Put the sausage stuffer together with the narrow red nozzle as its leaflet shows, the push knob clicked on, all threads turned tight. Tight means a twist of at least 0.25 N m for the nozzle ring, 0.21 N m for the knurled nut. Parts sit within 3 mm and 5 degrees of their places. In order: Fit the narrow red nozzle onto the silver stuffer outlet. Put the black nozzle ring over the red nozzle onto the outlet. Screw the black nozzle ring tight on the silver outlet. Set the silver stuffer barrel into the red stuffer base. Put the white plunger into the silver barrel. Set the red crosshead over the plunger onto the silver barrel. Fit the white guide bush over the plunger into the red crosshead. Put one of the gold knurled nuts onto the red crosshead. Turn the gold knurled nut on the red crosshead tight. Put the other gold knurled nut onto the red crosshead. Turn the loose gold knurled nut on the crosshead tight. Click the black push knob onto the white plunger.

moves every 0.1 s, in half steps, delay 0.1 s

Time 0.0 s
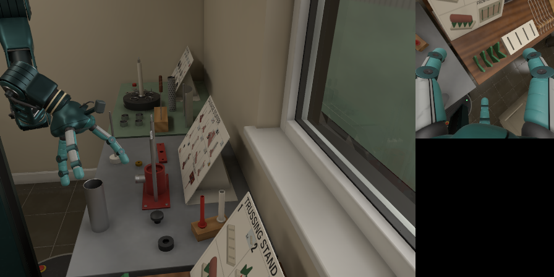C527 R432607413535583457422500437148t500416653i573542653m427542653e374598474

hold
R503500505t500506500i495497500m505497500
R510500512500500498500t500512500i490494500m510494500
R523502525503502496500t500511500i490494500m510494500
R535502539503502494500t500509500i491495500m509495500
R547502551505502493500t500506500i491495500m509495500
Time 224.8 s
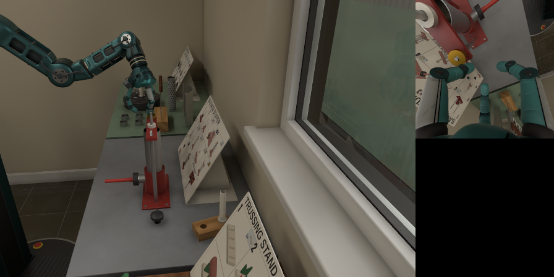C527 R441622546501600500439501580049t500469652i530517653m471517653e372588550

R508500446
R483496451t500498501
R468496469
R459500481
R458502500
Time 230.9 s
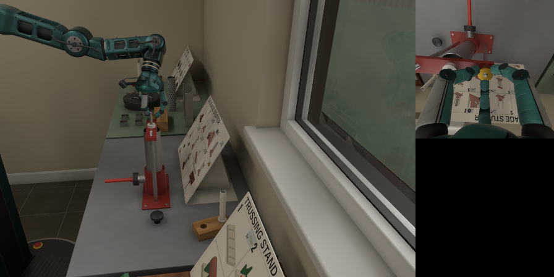C527 R450623533500600499531500595022t500481652i518511652m485509652e389561546

Rt500521489i471482481m526487483
Rt500507497i489493495m510495496
R496500501503496501500t500499500i501500500m500500501
R498500501503470501500t500499500m499500500
R498502501500440500500t500499499i502501499m499501499
R498502501500418500500t500499500i502501500m499501499
R498500501500406500500t500495500i504503500m495503500
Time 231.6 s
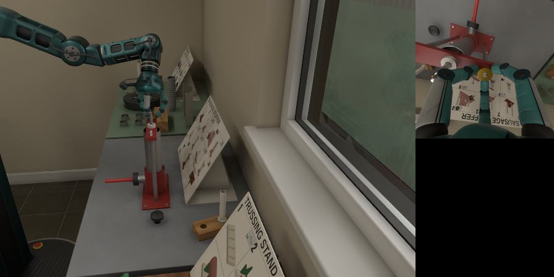C527 R449623533500600501511499599027t500478652i520512653m482510653e386569546

R497500499499410498500t500493500i505503500m492504500
R497500499499422498500i503502500m494504500
R499500498499448498500t500498500
R502500499500474500500
hold
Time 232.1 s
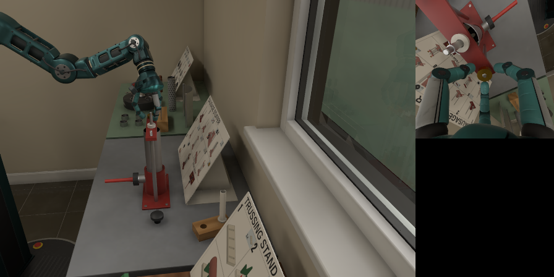C527 R449623533500600500443500582041t500471652i525514653m475514652e376584544

R500500500500500500500
hold
hold
Rt500504500i495497500m504498500
hold
Rt500504500i495497500m504498500
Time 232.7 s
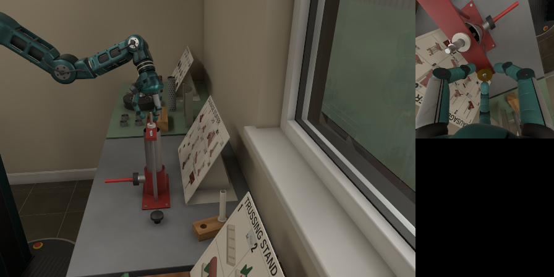C527 R449623533500600500442500581039t500472652i524514653m475514652e376584544

Rt500504500i495497500m504498500
Rt500504500i495497500m504498500
Rt500504500i495497499m504498500
Rt500504500i500500499m504497500
Rt500505498i491495496m508496497
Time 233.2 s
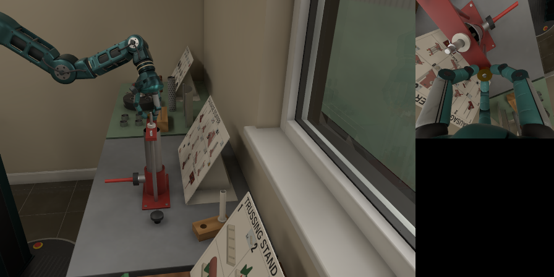C527 R449623533500600500442500581026t500479653i519511653m481511653e376585544

Rt500515492i478487487m520488488
Rt500520489i472484482m526485483
R500500500500524500500
R500500500500570500500t500521489i470483480m528484481
R501500502500602500500t500524486i468481476m531482477
R503500501500612500500t500527484i466480473m534480473
